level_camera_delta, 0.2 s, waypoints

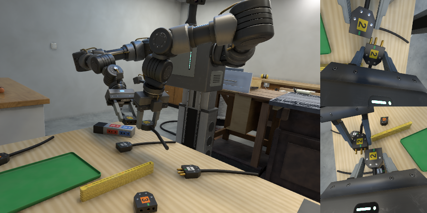R -100 234 758, 42 64 -65, -83 -2 -56, 51. L -29 240 716, -12 96 26, 86 -3 52, 50. Base. Camera 368, 2 24 97, 100 -8 0

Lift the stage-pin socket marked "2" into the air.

R516502525502502498486 L493499494498496503489 B500500500
